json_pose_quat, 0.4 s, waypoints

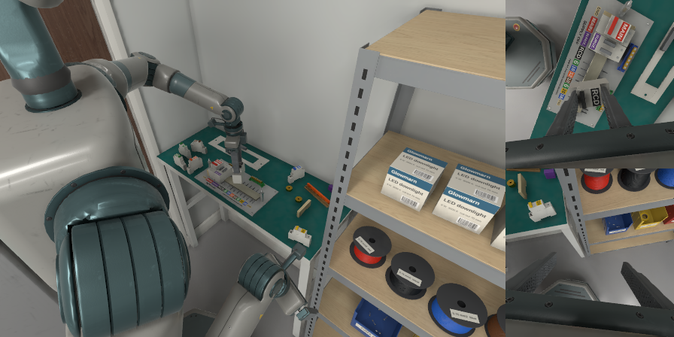R 373 -161 133, 46 12 -88, 3 -99 -12, 128. L 472 383 126, 0 0 -100, 61 79 0, 43. Base. Camera 122 -442 883, 34 67 -66, 87 -49 -5
{"right": {"position": [0.373, -0.161, 0.133], "rotation": [0.060, -0.969, 0.000, -0.239], "gripper": 0.128}, "left": {"position": [0.472, 0.383, 0.126], "rotation": [0.003, 0.322, 0.947, 0.000], "gripper": 0.043}, "base": [0.000, 0.000, 0.000]}

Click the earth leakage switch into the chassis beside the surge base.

{"right": {"position": [0.372, -0.161, 0.133], "rotation": [0.061, -0.969, 0.000, -0.239]}, "left": {"position": [0.454, 0.432, 0.091], "rotation": [0.002, 0.571, 0.821, 0.000], "gripper": 0.031}}
